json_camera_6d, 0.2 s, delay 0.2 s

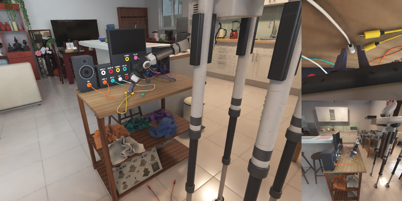R -140 -81 1198, -46 74 49, -29 40 -87, 26. Base. Camera 1209, -5 -92 -39
{"arm": {"position": [-0.140, -0.081, 1.198], "rotation": [0.838, 0.545, -0.030, -0.288, 0.395, -0.872], "gripper": 0.026}, "base": [0.000, 0.000, 0.000]}

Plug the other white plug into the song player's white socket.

{"arm": {"position": [-0.145, -0.074, 1.203], "rotation": [0.838, 0.545, -0.030, -0.289, 0.396, -0.872], "gripper": 0.026}, "base": [0.000, 0.000, 0.000]}
